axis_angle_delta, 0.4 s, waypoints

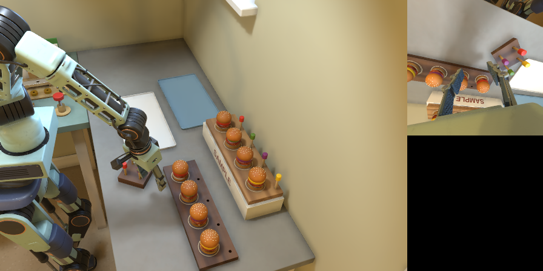R 424 -152 133, 14 15 -98, -67 74 2, 68. Base. Camera 426 -918 1044, 15 71 -69, 99 -16 4

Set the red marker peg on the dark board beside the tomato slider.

position: -9.5 11.9 -1.5; rotation: 0.26 -0.27 0.93 19.8
base: 0.0 0.0 0.0
